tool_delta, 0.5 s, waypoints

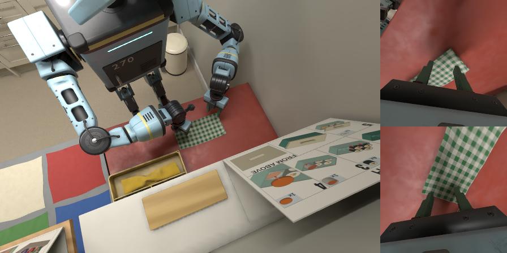R -6 905 295, 13 99 -6, 84 -14 -53, 50. L 161 904 399, 3 97 -25, 84 -16 -52, 50. Base. Camera 964, 4 94 33, 100 -4 0

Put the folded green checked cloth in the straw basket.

R495529504506505461509 L489500502497494461509 B500500500
